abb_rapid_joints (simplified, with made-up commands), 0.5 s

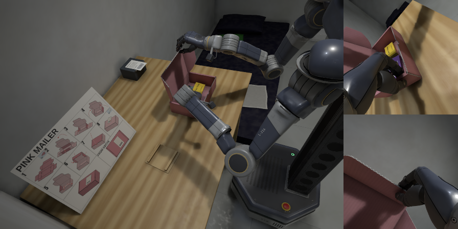R joints -10 27 -24 102 -39 -57 39, 604 -43 1046, 73 -3 -68, 68 -2 73, 0, tips 15 41 124, 21 53 125, 4 54 126, -13 55 122, -27 58 109. L joints 48 46 -71 88 73 -77 -64, 481 120 843, 14 0 -99, -4 100 -1, 5, tips 15 -36 124, 21 -55 126, 4 -56 125, -12 -57 121, -27 -54 109. Torso joints 567. Base. Camera 200 736 1613, 37 -54 -76, -90 -42 -14
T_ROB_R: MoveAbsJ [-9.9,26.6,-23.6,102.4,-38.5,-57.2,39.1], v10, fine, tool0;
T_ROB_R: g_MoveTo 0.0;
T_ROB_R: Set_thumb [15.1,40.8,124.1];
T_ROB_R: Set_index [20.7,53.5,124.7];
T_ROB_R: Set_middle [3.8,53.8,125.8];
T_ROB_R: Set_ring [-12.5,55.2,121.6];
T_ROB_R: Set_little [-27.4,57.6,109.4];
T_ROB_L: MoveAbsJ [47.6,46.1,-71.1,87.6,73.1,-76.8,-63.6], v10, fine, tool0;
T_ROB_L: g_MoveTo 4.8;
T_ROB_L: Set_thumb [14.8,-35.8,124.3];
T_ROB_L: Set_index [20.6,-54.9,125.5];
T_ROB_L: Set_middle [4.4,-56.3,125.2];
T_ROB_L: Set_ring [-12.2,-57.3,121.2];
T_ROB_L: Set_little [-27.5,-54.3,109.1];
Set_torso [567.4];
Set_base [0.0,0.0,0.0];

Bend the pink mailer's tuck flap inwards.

T_ROB_R: MoveAbsJ [-1.0,16.2,-34.0,85.4,-96.4,-38.3,97.1], v150, fine, tool0;
T_ROB_R: Set_thumb [16.8,58.4,117.3];
T_ROB_R: Set_index [19.8,44.3,121.2];
T_ROB_R: Set_middle [4.9,44.8,121.8];
T_ROB_R: Set_ring [-11.9,50.6,120.1];
T_ROB_R: Set_little [-28.0,55.3,108.8];
T_ROB_L: MoveAbsJ [47.5,46.2,-70.9,87.6,73.2,-76.9,-63.2], v10, fine, tool0;
T_ROB_L: g_MoveTo 0.0;
T_ROB_L: Set_thumb [17.1,-55.8,116.5];
T_ROB_L: Set_index [20.3,-44.6,121.4];
T_ROB_L: Set_middle [4.1,-51.2,122.4];
T_ROB_L: Set_ring [-12.5,-55.1,121.1];
T_ROB_L: Set_little [-27.1,-52.6,109.1];
Set_torso [565.9];
Set_base [-0.1,0.2,0.0];
